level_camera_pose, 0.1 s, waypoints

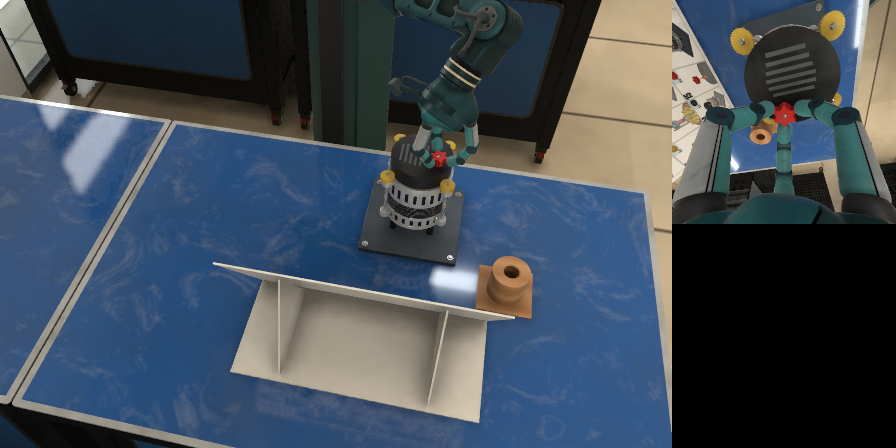R 173 768 771, 0 100 0, 83 0 56, 27, tips 0 -22 151, 20 12 151, -18 10 152. Base. Camera 981, -1 78 63, 100 1 0
R543692443500600500583500556027t500500500i500500500m500500500 B500500500

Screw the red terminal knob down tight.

R543692443500600500544500590026t500501500i500499500m501500500
